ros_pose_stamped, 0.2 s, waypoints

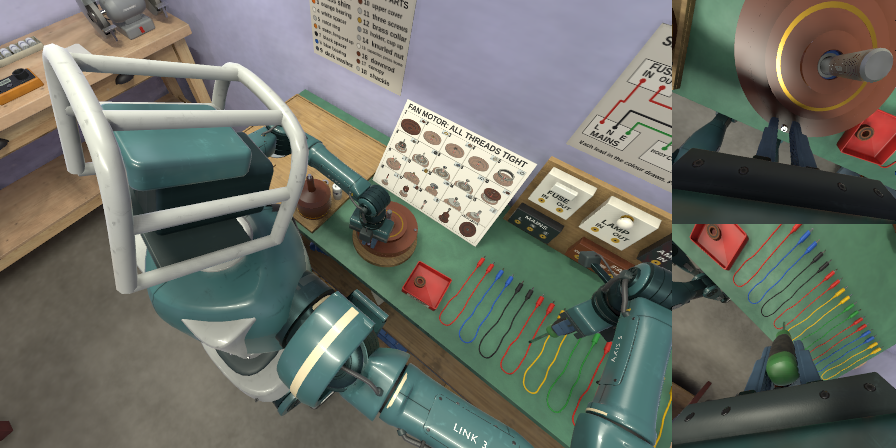R 401 -508 272, 0 0 -100, 89 -46 0, 29. L 367 -43 91, 0 0 -100, 27 -96 0, 17. Base. Camera -10 -288 928, 36 37 -85, 67 -74 -3
right_pose: {position: {x: 0.4011, y: -0.5079, z: 0.2717}, orientation: {x: -0.853, y: -0.522, z: 0.001, w: 0.001}}
right_gripper: {position: 0.0288}
left_pose: {position: {x: 0.3667, y: -0.0426, z: 0.0911}, orientation: {x: 0.991, y: 0.134, z: -0.002, w: 0.002}}
left_gripper: {position: 0.0169}
base: {forward: 0.0000, left: 0.0000, turn_left: 0.000}

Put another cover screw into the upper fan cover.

right_pose: {position: {x: 0.4009, y: -0.5080, z: 0.2722}, orientation: {x: -0.853, y: -0.522, z: 0.001, w: 0.001}}
right_gripper: {position: 0.0004}
left_pose: {position: {x: 0.3666, y: -0.0429, z: 0.0914}, orientation: {x: 0.929, y: 0.369, z: -0.001, w: 0.000}}
